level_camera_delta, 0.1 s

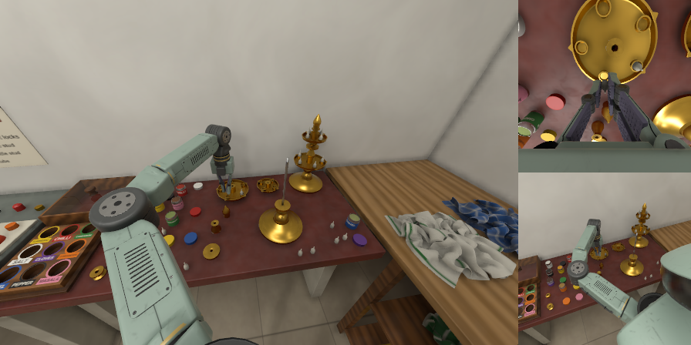R -143 491 575, 1 100 -1, 100 -1 -1, 11. Base. Camera 566, 0 58 82, 100 0 0

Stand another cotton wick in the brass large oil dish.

R500513501501500501499 B500500500
